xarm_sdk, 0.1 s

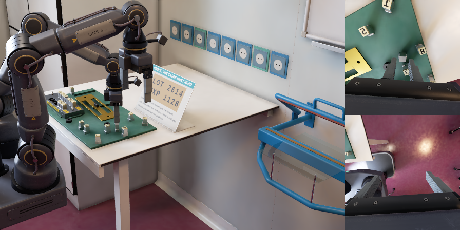R 294 -422 337, 0 0 -100, 0 -100 0, 110. L 447 -30 69, 0 0 -100, -47 -88 0, 28. Base. Camera -364 -1476 818, 55 73 -41, 80 -60 1
right.set_servo_cartesian([294.3, -422.0, 337.4, -179.9, 0.1, 0.0])
right.set_gripper_position(850)
left.set_servo_cartesian([447.2, -30.4, 68.6, -179.9, -0.1, -28.3])
left.set_gripper_position(217)
base.move(0.0, 0.0, 0.0)

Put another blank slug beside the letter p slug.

right.set_servo_cartesian([294.2, -421.8, 337.5, -179.9, 0.1, 0.0])
left.set_servo_cartesian([446.6, -29.8, 45.6, -179.8, 0.0, -28.3])
